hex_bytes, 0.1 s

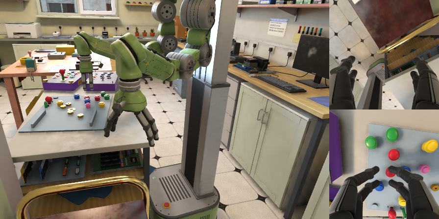R -414 415 1195, 0 100 1, 27 1 -96, 20, tips 18 -18 147, 18 18 147, -18 18 147, -18 -18 146. L -90 355 592, 0 100 0, -95 0 31, 126, tips 18 74 147, 18 -74 147, -18 -74 147, -18 74 147. Base. Camera 494, 1 41 91, 100 -3 0

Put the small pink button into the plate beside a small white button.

7F095181E8008047CFD80800800800800800800800800800800800800800800800800800800000800800800800800800800800800800800800800800800
